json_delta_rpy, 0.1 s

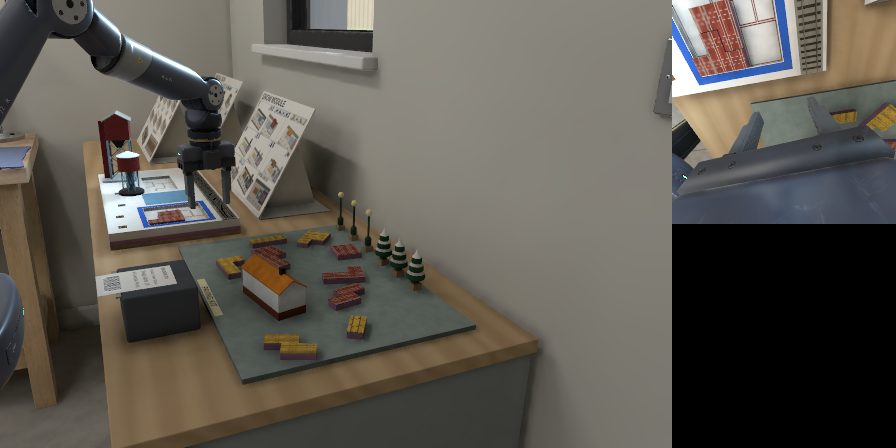R 525 318 98, 0 -1 -100, 99 14 0, 65. Base. Camera 317 -851 452, 37 87 -33, 92 -39 1

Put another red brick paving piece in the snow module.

{"arm": {"position": {"x": 12.8, "y": -22.1, "z": -1.4}, "rotation": {"roll": 0.1, "pitch": 0.1, "yaw": 1.1}}}
